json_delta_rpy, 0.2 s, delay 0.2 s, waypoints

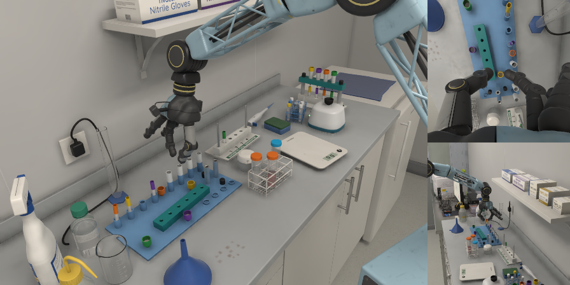R 703 375 1070, -1 22 -97, 99 13 2, 22, tips 0 -24 176, 30 124 157, 0 22 178, -30 123 159. Base. Camera -106 710 1592, 76 -43 -50, -52 -85 -5

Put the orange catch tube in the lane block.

{"arm": {"position": {"x": -42.0, "y": 108.5, "z": -11.5}, "rotation": {"roll": 0.0, "pitch": 0.0, "yaw": 5.0}, "thumb": {"thumb_x": 0.0, "thumb_y": 0.0, "thumb_z": -0.1}, "index": {"index_x": 0.0, "index_y": -0.7, "index_z": 0.6}, "middle": {"middle_x": 0.0, "middle_y": 0.1, "middle_z": -0.1}, "ring": {"ring_x": 0.0, "ring_y": 2.6, "ring_z": -2.6}}, "base": {"forward": 0.8, "left": 0.0, "turn_left": 0.1}}
